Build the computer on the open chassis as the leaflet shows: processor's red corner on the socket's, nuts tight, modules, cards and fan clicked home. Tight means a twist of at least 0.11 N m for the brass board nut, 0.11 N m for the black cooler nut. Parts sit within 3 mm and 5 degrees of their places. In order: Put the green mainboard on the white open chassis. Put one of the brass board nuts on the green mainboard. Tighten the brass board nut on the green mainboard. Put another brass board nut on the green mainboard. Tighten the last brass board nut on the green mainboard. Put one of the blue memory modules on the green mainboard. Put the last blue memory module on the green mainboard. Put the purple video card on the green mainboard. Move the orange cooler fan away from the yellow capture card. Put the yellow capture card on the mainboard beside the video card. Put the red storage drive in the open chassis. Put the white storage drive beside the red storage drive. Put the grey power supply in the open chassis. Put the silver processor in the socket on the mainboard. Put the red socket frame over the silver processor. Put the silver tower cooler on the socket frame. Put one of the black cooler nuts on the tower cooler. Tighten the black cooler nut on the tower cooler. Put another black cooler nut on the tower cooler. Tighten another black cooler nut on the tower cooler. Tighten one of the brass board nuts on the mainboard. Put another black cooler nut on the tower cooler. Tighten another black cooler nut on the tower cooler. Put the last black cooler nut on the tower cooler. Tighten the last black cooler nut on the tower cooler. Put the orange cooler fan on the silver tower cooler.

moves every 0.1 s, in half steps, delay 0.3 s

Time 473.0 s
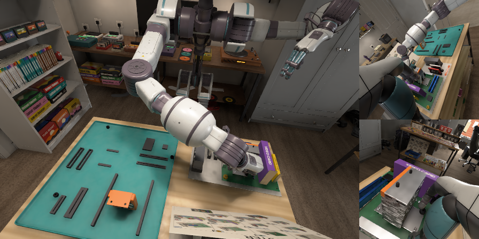C542 R578659343499597526600503493040t522517653i523601655m509554593e467588398 L635579423500600499575500567119t521512652i534373655m509371655e705564531

R472498500i500492500
R475500513i500489500
R481502527i501487500
R495502535i501490499
R511500532i500497500
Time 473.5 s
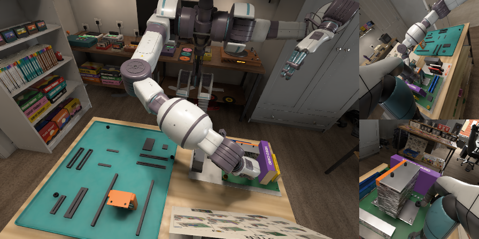C542 R573660340499597526600503491043t522517653i520607654m509554593e463587398 L635579423500600500575500567119t521512652i534373655m509371655e705564531

R521498516i500502500
R528502503
R525502492
R518502485i500505500
R512500480i499506500e523494494
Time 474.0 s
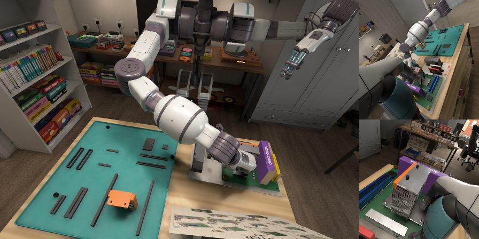C542 R574660347499597526600504491038t522517653i521597654m509554593e460588399 L634579423500600500575500567119t521512652i534373655m509371655e705564531

R506500476i498509501
R498502473i496510501
R491506474i496507500
R485508482i496501499
R480504488i498497499
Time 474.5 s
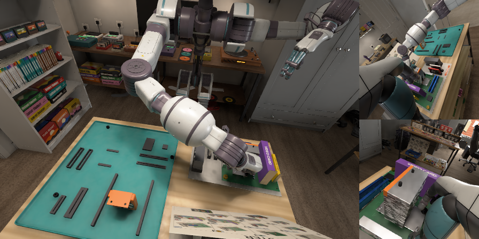C542 R578659345499596526600503493038t522517653i524597655m509554593e467587397 L634579423500600500575500567119t521512652i534373655m509371655e705564531

R475500495i499494500
R473500499i500492500
R480502501i500489500
Ri501488500
Ri500491500
